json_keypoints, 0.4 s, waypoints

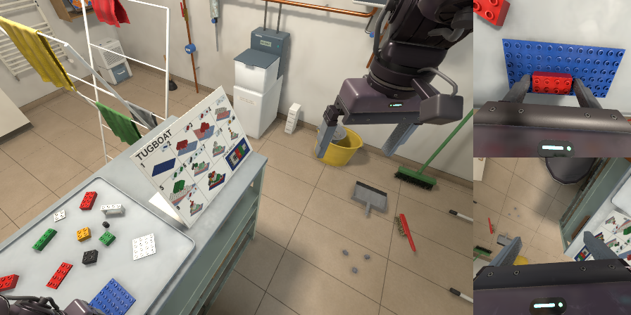R 387 -217 424, 0 0 -100, 0 100 0, 110. L 175 351 29, 0 0 -100, 81 -58 0, 77. Base. Camera 132 -2 698, 66 -3 -75, -4 -100 0
{"right": {"points": [387.1, -216.8, 544.2, 386.8, -281.9, 424.2, 386.9, -151.9, 424.1]}, "left": {"points": [175.2, 350.6, 148.5, 214.8, 322.1, 28.5, 135.8, 379.0, 28.5]}, "base": [0.0, 0.0, 0.000]}

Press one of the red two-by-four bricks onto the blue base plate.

{"right": {"points": [387.0, -216.6, 544.1, 386.9, -281.6, 424.1, 386.9, -151.6, 424.1]}, "left": {"points": [175.2, 351.3, 157.0, 214.8, 322.5, 37.1, 135.7, 379.5, 36.9]}}
